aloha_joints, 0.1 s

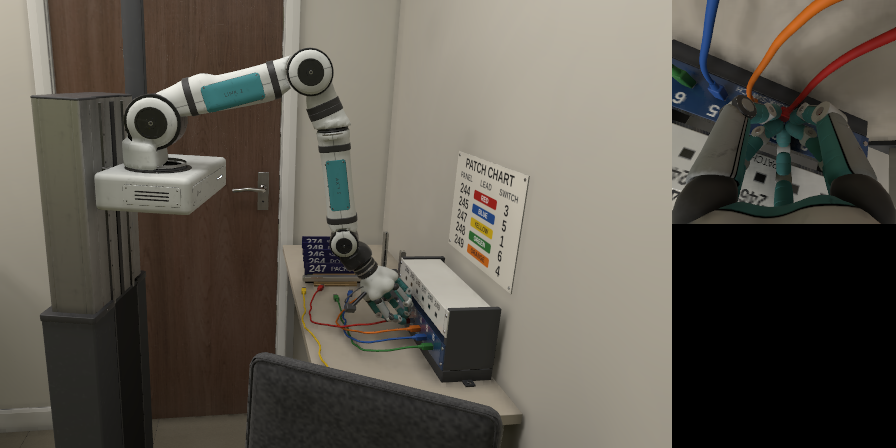R joints -9 64 107 8 -32 -67, 655 71 71, 65 2 -76, 29 92 27, 11, tips 0 -19 145, 16 2 143, 5 8 141, -7 9 141, -7 -4 140. Torso joints 868. Base. Camera 500 -1167 651, -2 96 -27, 100 4 5
[-0.150, 1.111, 1.872, 0.145, -0.551, -1.175, 0.07, 0.000, -0.019, 0.145, 0.016, 0.002, 0.143, 0.005, 0.008, 0.141, -0.007, 0.009, 0.141, -0.007, -0.004, 0.140, 0.868, 0.000, 0.000, 0.000]

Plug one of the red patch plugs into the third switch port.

[-0.150, 1.113, 1.869, 0.145, -0.549, -1.175, 0.00, 0.000, -0.011, 0.141, 0.004, -0.001, 0.138, 0.004, 0.005, 0.139, -0.004, 0.006, 0.139, -0.006, -0.002, 0.139, 0.868, 0.000, 0.000, 0.000]
